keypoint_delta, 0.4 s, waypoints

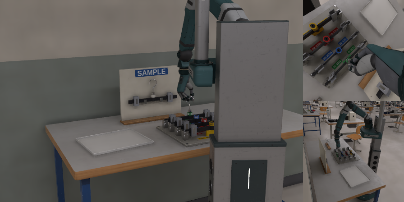R 206 441 1911, 53 80 28, -70 60 -38, 0, tips 14 41 123, 21 49 125, 4 50 123. Base. Camera 593, 0 23 97, 100 1 0

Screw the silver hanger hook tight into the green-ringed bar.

R495501553508500366506500393t503515494i498487495m500496498 B500500500
